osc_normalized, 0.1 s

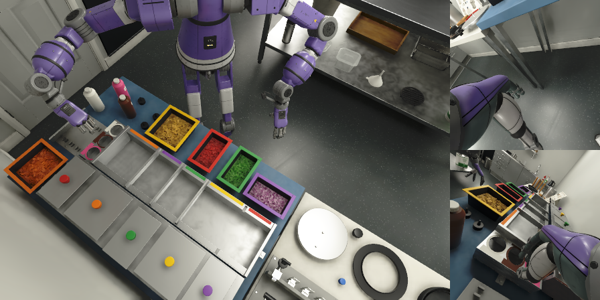R 279 -529 973, 4 4 -100, 70 71 5, 18, tips 15 30 124, 24 63 126, 6 63 125, -10 40 66. L 273 279 750, -25 0 -97, -97 1 25, 96, tips 15 12 123, 21 -106 124, 4 -106 125, -13 -107 122. Base. Camera 921 -136 1894, -43 11 -89, 19 98 3

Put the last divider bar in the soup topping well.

[-0.102, -0.103, 0.003, -0.006, 0.011, -0.005, 0.63, 0.000, 0.000, 0.000, 0.000, 0.000, 0.000, 0.000, 0.000, 0.000, 0.000, 0.000, 0.000, 0.000, 0.000, 0.000, 0.000, 0.000, 0.000, -1.00, 0.000, 0.000, 0.000, 0.000, 0.000, 0.000, 0.000, 0.000, 0.000, 0.000, 0.000, 0.000, 0.000, 0.000, 0.000]
